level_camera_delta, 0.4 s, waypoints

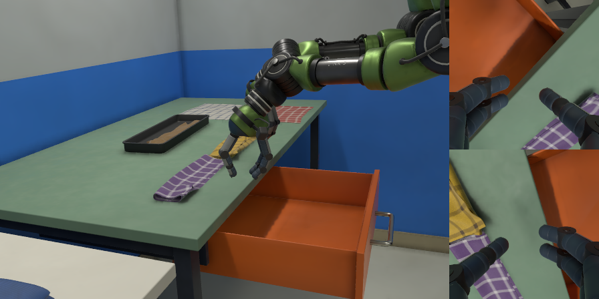R 78 314 1210, -10 99 5, 80 11 -59, 33, tips 0 -26 146, 12 24 146, -12 24 146. L 27 330 943, -14 99 6, -97 -12 -23, 33, tips 0 25 145, 12 -24 147, -12 -25 147. Base. Camera 1204, -1 28 96, 100 5 0

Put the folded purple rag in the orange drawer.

R386541504500481495501t500500500i500501500m500501500 L346525534490560494501t500500500i500500500m500500500 B500500500
